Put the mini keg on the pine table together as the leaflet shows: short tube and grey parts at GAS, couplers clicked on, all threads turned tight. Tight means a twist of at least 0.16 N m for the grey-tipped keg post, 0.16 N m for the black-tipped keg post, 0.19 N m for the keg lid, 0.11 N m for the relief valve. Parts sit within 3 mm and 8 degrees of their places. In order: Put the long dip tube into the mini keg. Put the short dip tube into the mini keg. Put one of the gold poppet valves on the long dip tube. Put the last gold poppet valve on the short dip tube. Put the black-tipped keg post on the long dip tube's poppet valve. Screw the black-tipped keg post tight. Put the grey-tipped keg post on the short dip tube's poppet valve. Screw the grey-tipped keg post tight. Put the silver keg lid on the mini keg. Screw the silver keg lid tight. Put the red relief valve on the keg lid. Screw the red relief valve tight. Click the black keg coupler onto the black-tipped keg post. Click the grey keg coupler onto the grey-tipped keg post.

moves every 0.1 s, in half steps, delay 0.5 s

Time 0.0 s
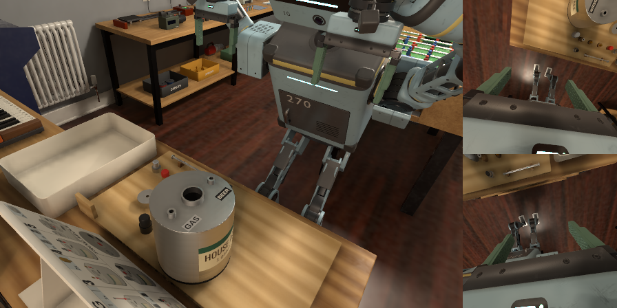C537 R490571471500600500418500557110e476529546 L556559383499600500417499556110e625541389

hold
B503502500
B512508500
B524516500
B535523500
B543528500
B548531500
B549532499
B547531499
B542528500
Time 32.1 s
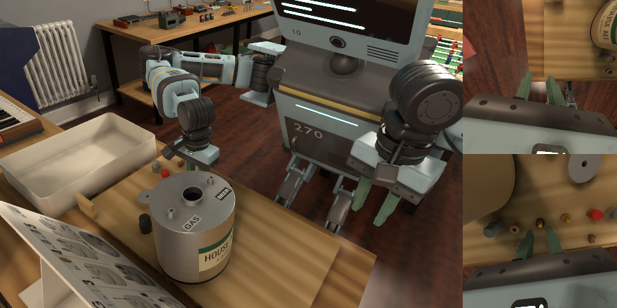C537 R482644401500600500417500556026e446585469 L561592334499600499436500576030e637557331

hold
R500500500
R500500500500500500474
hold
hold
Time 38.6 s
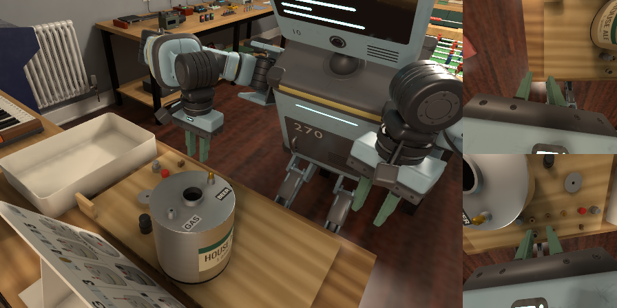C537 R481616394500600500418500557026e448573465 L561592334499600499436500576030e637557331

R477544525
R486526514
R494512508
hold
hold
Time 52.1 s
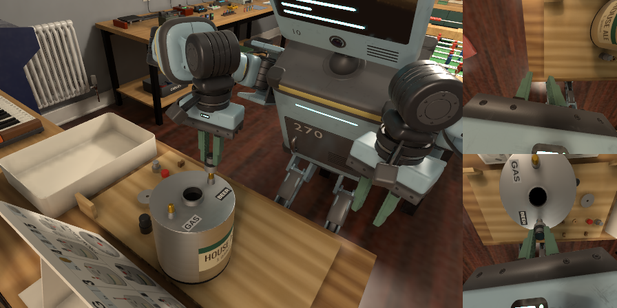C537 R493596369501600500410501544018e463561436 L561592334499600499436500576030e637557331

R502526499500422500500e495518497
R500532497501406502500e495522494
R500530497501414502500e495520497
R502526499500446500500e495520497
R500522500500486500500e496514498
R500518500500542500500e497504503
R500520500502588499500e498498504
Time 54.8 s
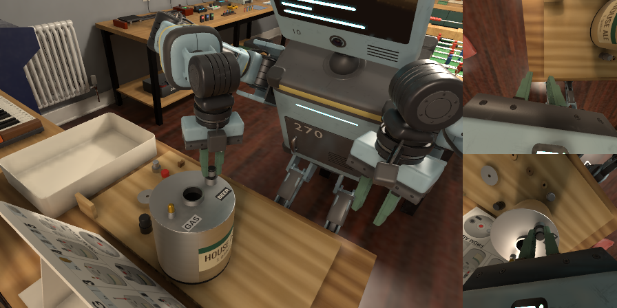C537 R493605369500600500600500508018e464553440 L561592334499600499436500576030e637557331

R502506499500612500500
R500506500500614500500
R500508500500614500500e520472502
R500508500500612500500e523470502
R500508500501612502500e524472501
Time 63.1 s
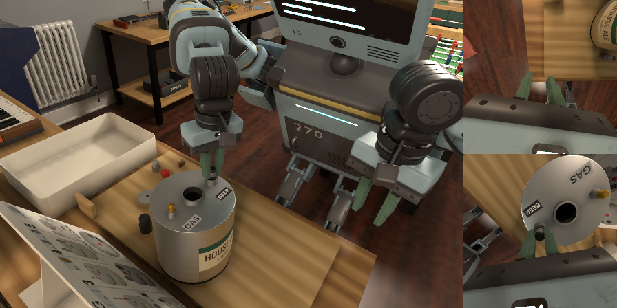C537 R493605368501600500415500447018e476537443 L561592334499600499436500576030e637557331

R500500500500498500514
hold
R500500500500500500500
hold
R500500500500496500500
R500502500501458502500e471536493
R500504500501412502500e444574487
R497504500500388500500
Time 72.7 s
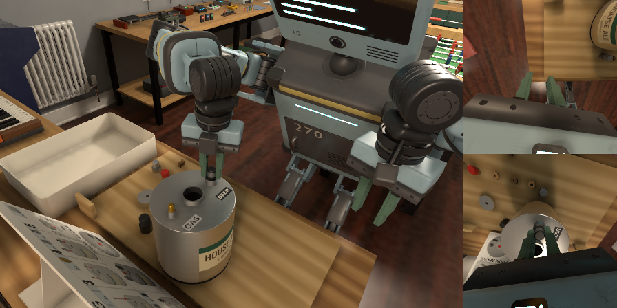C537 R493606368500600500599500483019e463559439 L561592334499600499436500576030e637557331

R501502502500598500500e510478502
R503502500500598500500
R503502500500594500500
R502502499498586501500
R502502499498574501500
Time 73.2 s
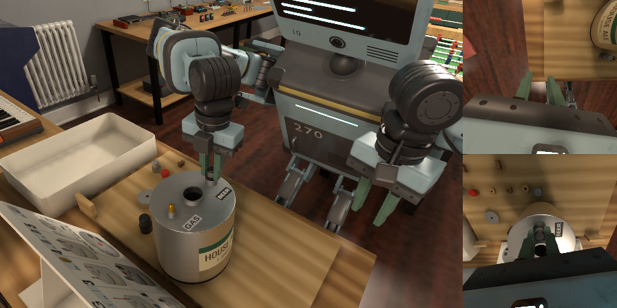C537 R493606368500600500579500439019e463557439 L561592334499600499436500576030e636557331

R502502499499560498500
R503502497499548498500
R503502497499536498500
R503502497500524500500
hold
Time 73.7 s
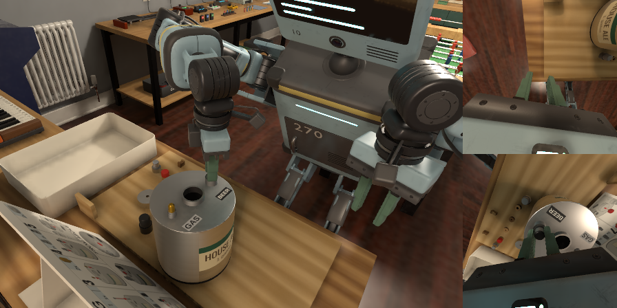C537 R493606369499600501507501400019e465552440 L561592334500600499436500576030e636557331

hold
hold
R500500500500500500500
hold
hold
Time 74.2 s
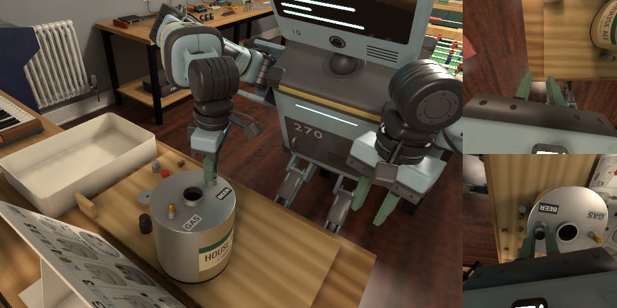C537 R493606369500600501473501404019e466550440 L561592334500600499436500576030e637557331

hold
R502500499500500500515
hold
hold
hold
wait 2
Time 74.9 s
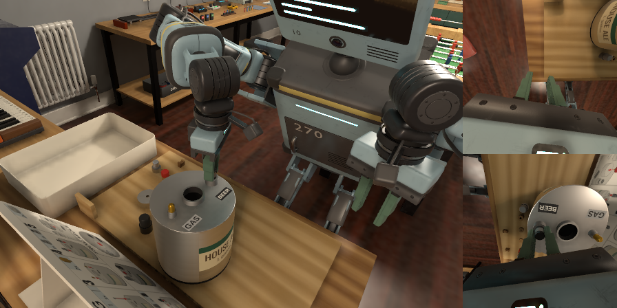C537 R493606369500600501472501404020e466550440 L561592334499600499436500576030e637557331

R500480500
R498460504499496498500
R481460527497478500500
R457480552498462501504
R445508568500458500500
R443532572500458500500
R446544569500440500500e447560571
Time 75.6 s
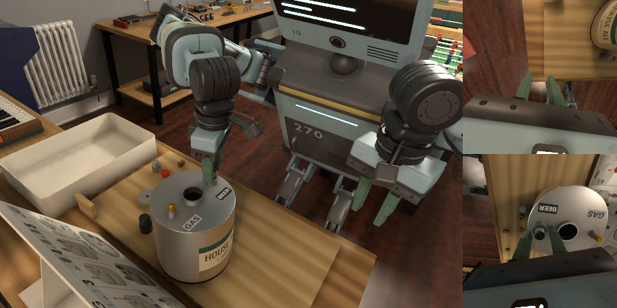C537 R493603369500600501473501404034e467549441 L561592334499600499436500576030e637557331

R451544563500418500500e455562564
R449548564502410499500e463558568
R447552568502410499500e471552574
R444556570500414500500e478550579
R444558570501418502500
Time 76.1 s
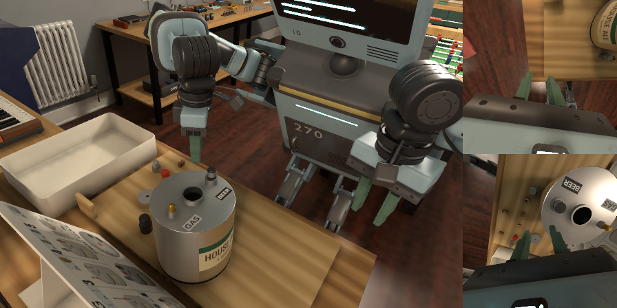C537 R481604384500600499508499400038e455557458 L561592334499600499436500576030e637557331

R444560570501422502500
R446560569502424499500
R446558569502424499500
R446556569500426500500
R451552563501432502500
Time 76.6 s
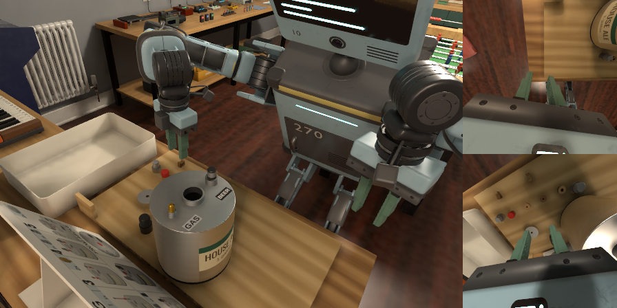C537 R467618402501600499577499437038e447571479 L561592334499600499436500576030e637557331

R459544553501442502500
R473530536500460500500
R484518521500478500500
R494508508500490500500
R497502503
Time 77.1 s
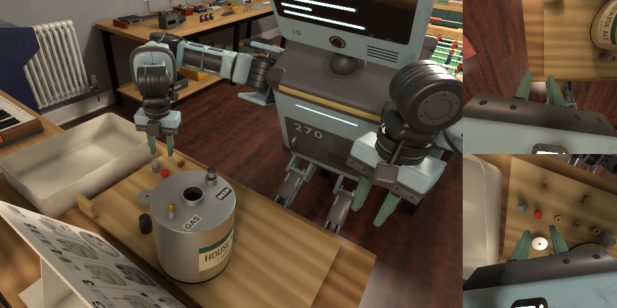C537 R453634421501600500600499501038e448583499 L561592334499600499436500576030e637557331

hold
hold
hold
hold
hold
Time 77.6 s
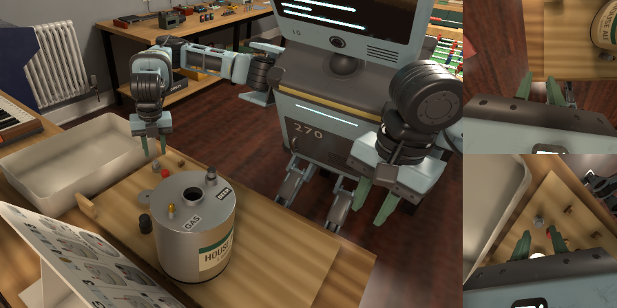C537 R447639429501600500596499527038e450586505 L561592334499600499436500576030e637557331

R498516501
R497532503500500503500
R497540503
R498538501
R500534500e500500500
R500528500
R500516500
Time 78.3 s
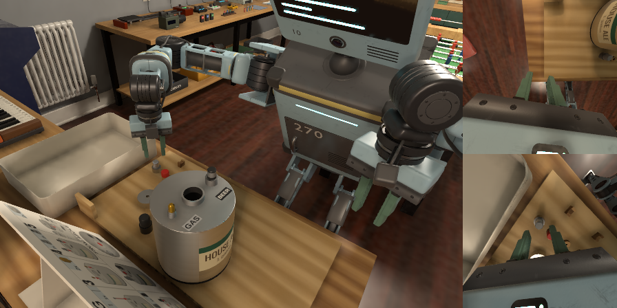C537 R447643429500600501596500527038e450587505 L561592334499600499436500576030e637557331

hold
hold
R500498500500500500462
hold
hold
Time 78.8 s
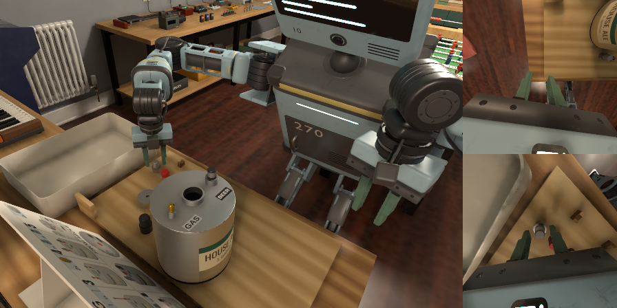C537 R447651429499600501596500527038e450588505 L561592334500600499436500576030e637556331

hold
hold
hold
hold
hold
R502480490500492500500
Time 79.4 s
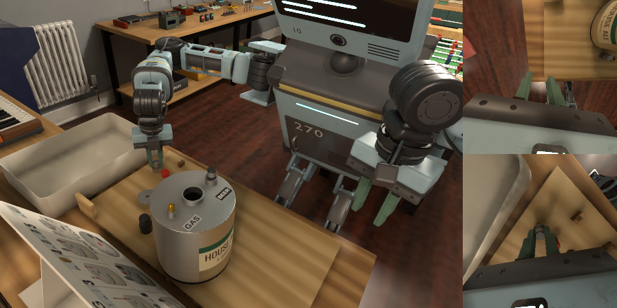C537 R447651429499600501596500527018e450588505 L561592334499600499436500576030e637556331

R505460478500482500500
R511444457500462500500
R517436439500444500500e487470441 Le501500502
R519430426500436500500e488460427
R519430424500434500500
R519430424500432500500
R518428425500432500500
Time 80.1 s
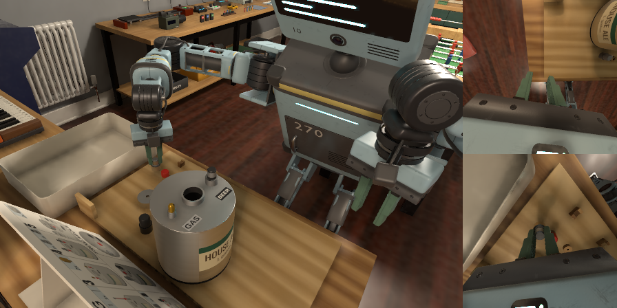C537 R448643424500600500591500541018e448586501 L561592334499600499436500576030e637556331

R519430424500430500500
R521432422500428500500
R522434421501426502500e517460418
R521436419501422502500
R524440417500420500500
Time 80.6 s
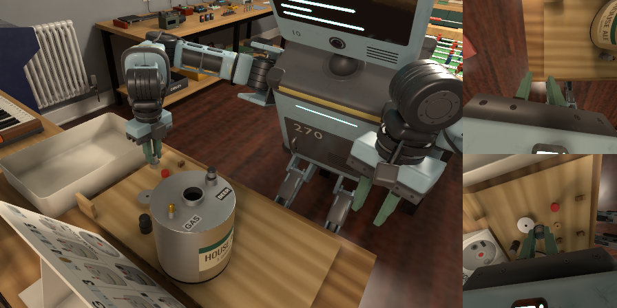C537 R453625404500600500551500586018e447576480 L561592334499600499436500576030e637557331

R527446417500422500500
R530448415500432500500
R535454411500440500500
R539466410500442500500
R543478409498438501500
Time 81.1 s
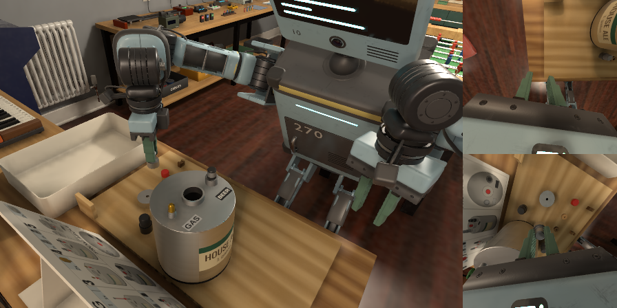C537 R459607382500600500483500599018e451567457 L561592334500600499436500576030e637556331

R543486411498436501500
R539492420500440500500
R531500440500456500500
R519506460498474501500
R506504482498490501500
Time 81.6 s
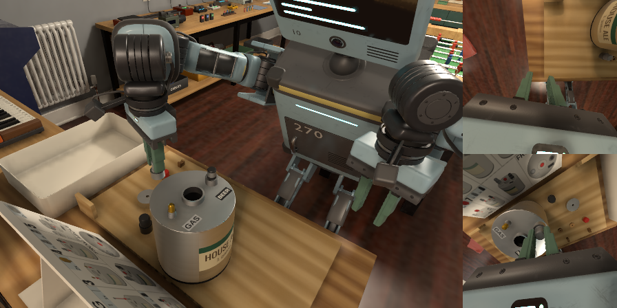C537 R468596358501600501430500572018e465562432 L561592334500600499436500576030e637556331

hold
hold
hold
hold
hold
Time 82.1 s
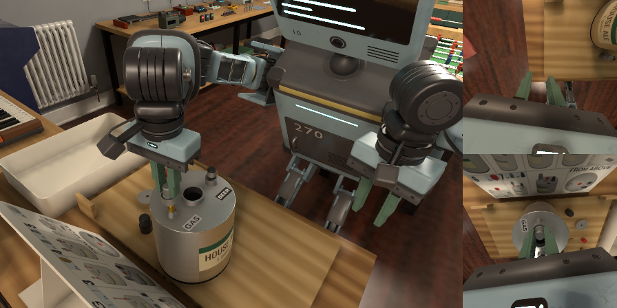C537 R475596344500600501410500544018e478563418 L561592334500600499436500576030e637556331

hold
R501512502500484500500
R503524503500470500500
R503532503500464500500
R501530502500466500500e487512506
R500528500500478500500e491506505
R503522500500500500500
R500516500500546500500
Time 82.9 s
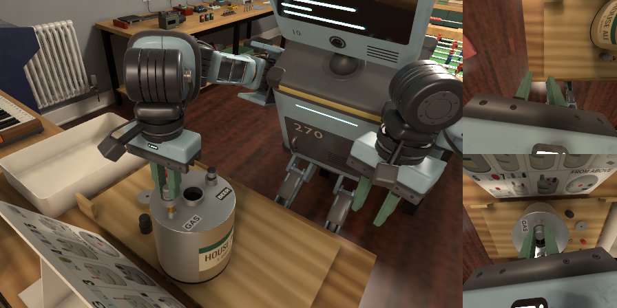C537 R475598344500600500407500537018e477564419 L561592334499600499436500576030e637556331

R500516500502588499500
R499516498502608499500
R499514498502614499500
R500502500499612498500
R500502500499612498500
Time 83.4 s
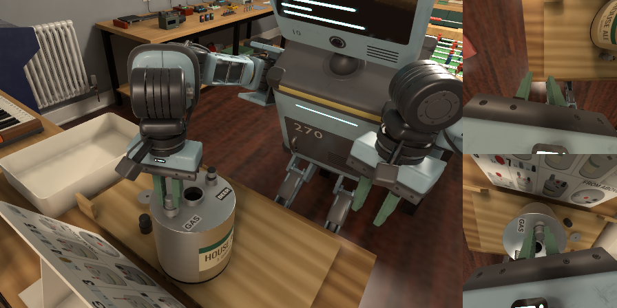C537 R476603345499600499403500524018e475565420 L561592334499600499436500576030e637556331

R500502500500612500500
R500502500500612500500
R500502500500614500500e501490507
R500502500498614501500
R500502500498612501500
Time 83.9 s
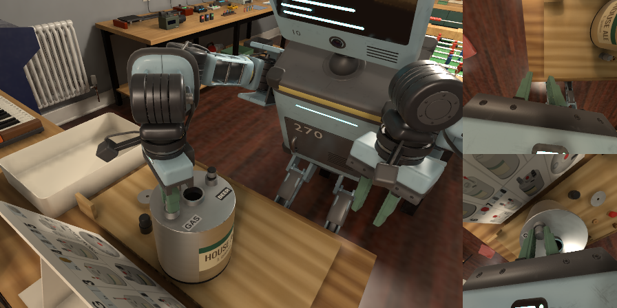C537 R475605345500600500467500594018e475565420 L561592334499600499436500576030e637556331

R500502500500612500500
R500502500500612500500
R500502500498612501500
R500502500498612501500
R500502500500612500500e504488502
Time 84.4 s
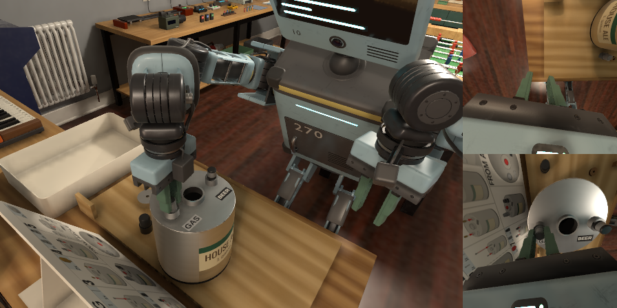C537 R475605345500600500564500577018e475563421 L561592334499600499436500576030e637556331

R500504500500612500500
R500504500498612501500
R500504500500612500500
R500504500500614500500
R500504500500612500500
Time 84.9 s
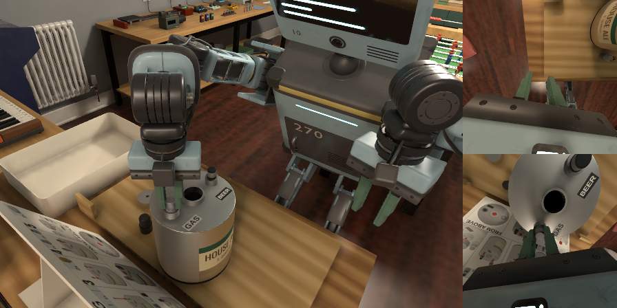C537 R476605345500600500599500484018e475561421 L561592334499600499436500576030e637556331

R500504500500612500500
R498504501500612500500e507486499
R498504501500612500500
R498504501500612500500
R498504501500612500500
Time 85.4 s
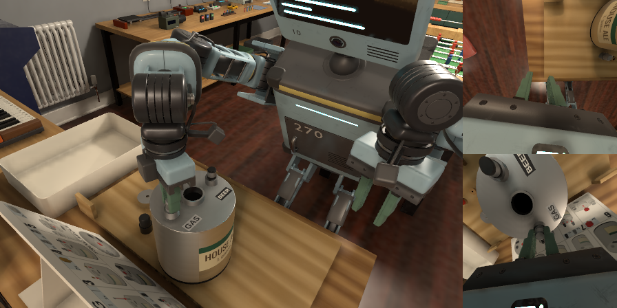C537 R476605345500600500537500407018e476559422 L561592334499600499436500576030e637556331

R498504501500612500500
R498504501500606500500
R498504501500568500500
hold
hold
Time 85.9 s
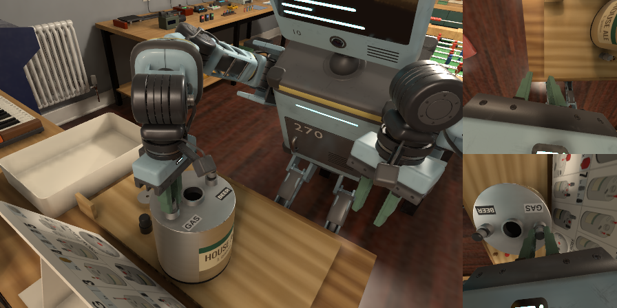C537 R476605345500600500439500421018e478556421 L561592334499600499436500576030e637556331

hold
R500500500500500500500
hold
hold
hold
